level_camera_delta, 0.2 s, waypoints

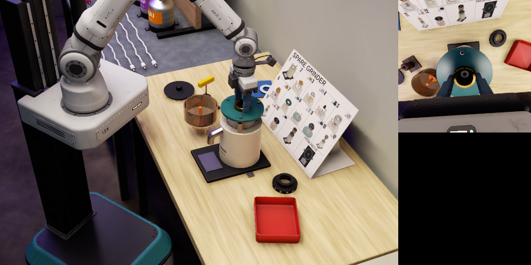R 137 1110 1458, 0 100 0, 35 0 -94, 51. Base. Camera 1343, 0 64 76, 100 0 0

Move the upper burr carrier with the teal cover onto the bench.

R500492500500500500490 B500500500
